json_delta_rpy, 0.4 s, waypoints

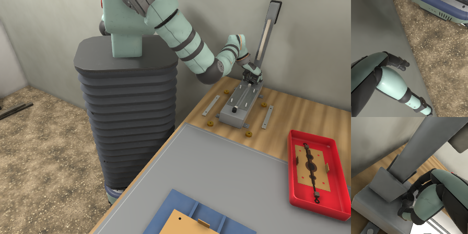R 512 -71 818, 6 8 -99, 77 -63 0, 6, tips 15 25 90, 15 50 92, 6 37 56. L -102 383 500, -68 30 -67, -70 0 71, 81, tips 13 10 103, 18 -89 104, 3 -89 105. Base. Camera -2 -906 1366, 15 75 -64, 98 -17 3

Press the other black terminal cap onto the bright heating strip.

{"right": {"position": {"x": 0.2, "y": 0.1, "z": 0.1}, "grip": 0.09, "thumb": {"thumb_x": 0.0, "thumb_y": -1.2, "thumb_z": 0.2}, "index": {"index_x": -0.1, "index_y": 1.0, "index_z": 0.0}, "middle": {"middle_x": 0.0, "middle_y": 0.0, "middle_z": -0.5}}, "left": {"position": {"x": 0.1, "y": 0.2, "z": -0.2}}, "base": {"forward": 0.1, "left": 0.0, "turn_left": 0.0}}
